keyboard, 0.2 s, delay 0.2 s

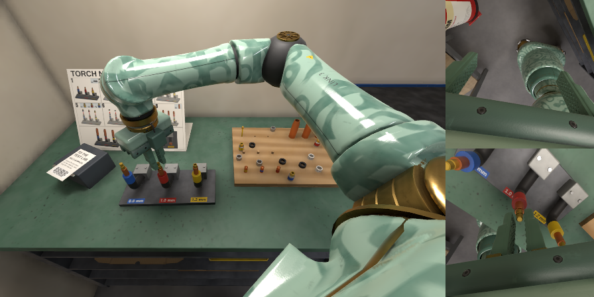R -167 349 313, 1 100 1, 58 -1 82, 14. L -409 216 -46, 0 100 0, 77 0 64, 110. Base. Head -40 44. Camera 514, 0 69 72, 100 0 0

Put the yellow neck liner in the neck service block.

R> r3 z4
